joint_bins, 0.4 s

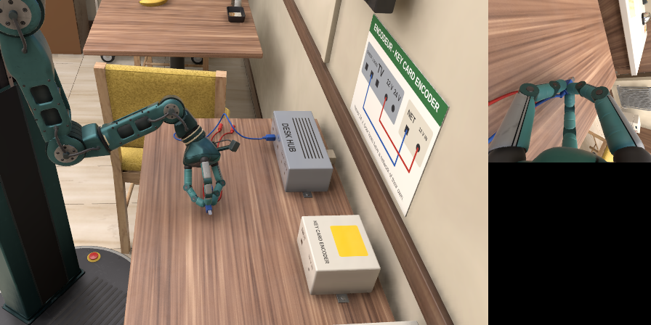R joints -47 1 111 -26 -76 134, 438 144 48, 55 -56 -62, -40 -83 39, 5, tips 0 -15 151, 3 2 150, -12 7 151. Torso joints 661. Base. Camera 887 -583 855, -35 70 -62, 87 49 7

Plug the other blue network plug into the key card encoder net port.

129 128 127 128 127 119 0 128 129 127 128 128 128 129 126 127 128 128 128 128
